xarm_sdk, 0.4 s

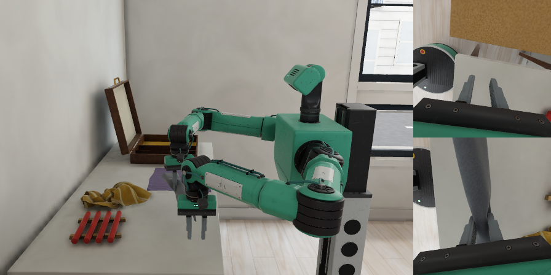R 546 25 138, 0 2 -100, 96 28 1, 21. L 474 372 124, 0 0 -100, 100 0 0, 30. Base. Camera 465 1367 686, -2 -97 -25, -100 1 2
right.set_servo_cartesian([546.1, 24.5, 137.5, 179.6, -0.9, 106.0])
right.set_gripper_position(166)
left.set_servo_cartesian([474.4, 371.6, 123.7, 179.8, 0.1, 90.1])
left.set_gripper_position(228)
base.move(0.0, 0.0, 0.0)

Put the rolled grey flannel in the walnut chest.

right.set_servo_cartesian([553.2, -39.1, 140.9, 179.6, -0.9, 121.5])
right.set_gripper_position(143)
left.set_servo_cartesian([474.3, 371.5, 123.8, 179.9, 0.1, 90.1])
base.move(0.1, -0.1, 0.0)
